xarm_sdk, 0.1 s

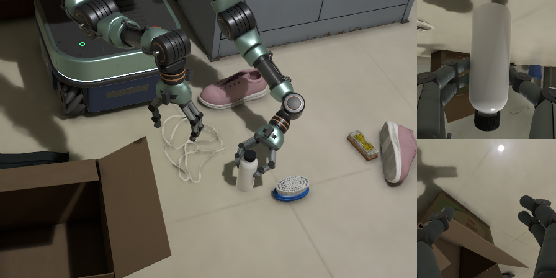R 689 -11 387, 17 4 -99, 73 67 15, 88, tips 0 -53 146, 12 52 147, -12 52 147. L 641 244 90, 45 -78 -43, 87 50 0, 43, tips 0 34 145, 12 -26 146, -12 -26 146. Camera 1808 -465 1641, -61 30 -73, 36 93 8
right.set_servo_cartesian([689.2, -11.1, 386.9, 171.5, 4.9, 131.9])
right.set_gripper_position(595)
right.move_thumb(0.0, -53.2, 146.0)
right.move_index(11.5, 52.2, 146.9)
right.move_middle(-11.5, 52.2, 146.9)
left.set_servo_cartesian([641.4, 244.1, 90.5, -179.8, 64.2, 119.9])
left.set_gripper_position(292)
left.move_thumb(0.0, 34.3, 144.9)
left.move_index(11.5, -25.8, 146.2)
left.move_middle(-11.5, -26.4, 146.3)

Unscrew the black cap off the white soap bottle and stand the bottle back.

right.set_servo_cartesian([688.8, -11.1, 386.7, 170.2, 1.0, 108.4])
right.set_gripper_position(596)
right.move_thumb(0.0, -53.5, 146.0)
right.move_index(11.5, 52.6, 146.9)
right.move_middle(-11.5, 52.6, 146.9)
left.set_servo_cartesian([650.2, 222.5, 114.7, -180.8, 64.1, 115.0])
left.set_gripper_position(194)
left.move_thumb(0.0, -0.3, 131.6)
left.move_index(11.5, 4.7, 133.9)
left.move_middle(-11.5, 0.7, 137.0)
